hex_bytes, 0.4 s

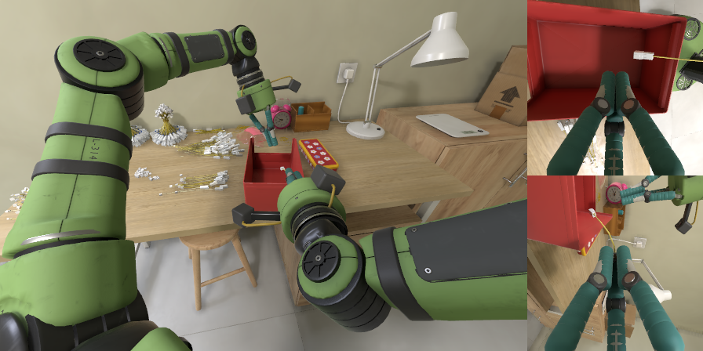R 54 244 316, -7 23 97, -60 -79 14, 6. L 25 266 497, 35 92 -17, 46 -33 -82, 2. Camera 1195, 0 61 79, 100 0 0

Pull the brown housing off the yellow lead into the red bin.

7CB84E8117EE80C856FFF7E385C79579986A962DA2
